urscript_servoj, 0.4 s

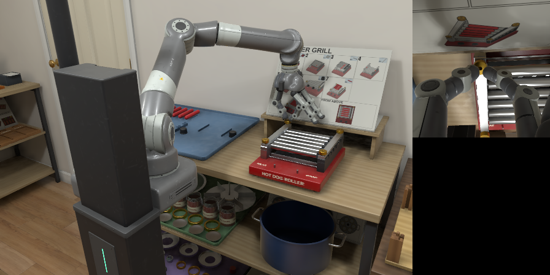R joints -30 52 -75 88 26 93 15, 644 -152 139, 6 1 -100, -4 -100 -1, 4, tips 0 -15 176, 30 122 160, 0 13 178, -30 124 157. Torso joints 697. Base. Camera -592 -725 620, 72 58 -39, 61 -79 -5
servoj([-0.5240, 0.9136, -1.3153, 1.5388, 0.4609, 1.6195, 0.2544])
rq_move(248)
set_thumb([0.000, -0.015, 0.176])
set_index([0.030, 0.122, 0.160])
set_middle([0.000, 0.013, 0.178])
set_ring([-0.030, 0.124, 0.157])
set_torso([0.697])
set_base([0.000, 0.000, 0.0000])

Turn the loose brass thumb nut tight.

servoj([-0.5539, 1.0552, -1.4661, 1.5452, 0.5551, 1.7632, 0.7649])
rq_move(246)
set_index([0.030, 0.126, 0.155])
set_middle([0.000, 0.014, 0.178])
set_torso([0.695])
set_base([0.000, 0.000, -0.0001])
